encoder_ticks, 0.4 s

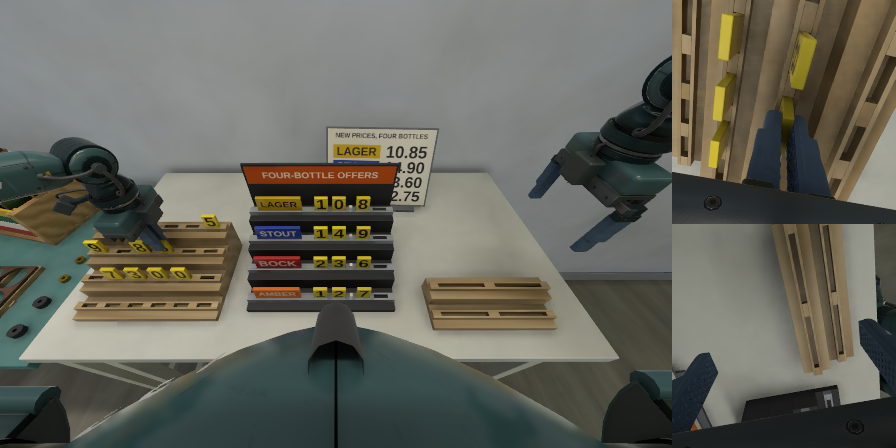R joints 116 77 -106 113 -82 97 -55, 386 -372 245, 1 -1 -100, -100 0 -1, 110. L joints 103 71 -117 101 -88 75 -61, 431 389 113, 0 0 -100, 100 0 0, 7. Torso joints 426. Base. Head 0 48. Camera 108 0 532, 67 0 -74, 0 -100 0
3365,2925,847,3332,1118,3149,1425,110,3219,2851,719,3201,1041,2898,1359,7,426,0,0,2048,2048,2593

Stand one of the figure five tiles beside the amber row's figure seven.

3365,2925,847,3332,1118,3149,1425,110,3257,2860,747,3218,1060,2959,1365,0,426,0,0,2048,2048,2593
